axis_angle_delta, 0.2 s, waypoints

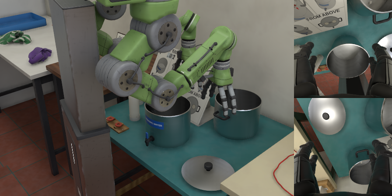R 365 -135 248, 0 0 -100, 0 100 0, 126, tips 18 -74 147, 18 74 147, -18 74 147, -18 -74 147. L 373 109 248, 0 0 -100, 0 -100 0, 126, tips 18 74 147, 18 -74 147, -18 -74 147, -18 74 147. Base. Camera -320 -1063 886, 35 81 -47, 91 -41 -3

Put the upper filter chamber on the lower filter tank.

right position: 0.3 0.3 -0.1; rotation: 0.00 0.01 -1.00 1.5; thumb: 0.0 0.2 0.0; index: 0.0 -0.1 0.0; middle: 0.0 -0.1 0.0; ring: 0.0 0.1 0.0
left position: 0.6 -0.1 -0.3; rotation: 0.00 0.00 1.00 4.0; thumb: 0.0 -0.2 0.0; index: 0.0 0.2 0.0; middle: 0.0 0.2 0.0; ring: 0.0 -0.2 0.0
